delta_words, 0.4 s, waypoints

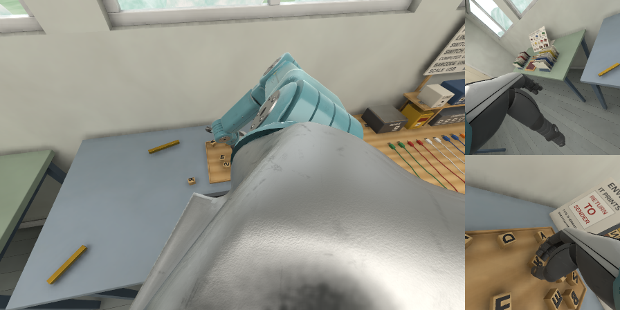R 31 656 570, 0 100 0, 75 0 67, 21, tips 15 28 124, 24 65 125, 7 64 125. L -468 307 -234, 0 100 0, 94 0 -34, 96, tips 15 12 123, 21 -106 124, 4 -106 125. Base. Head -70 51. Camera 686, 0 77 63, 100 0 0

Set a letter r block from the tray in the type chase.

R right 0 close 17t500509498i499495499m499495499 L right 0
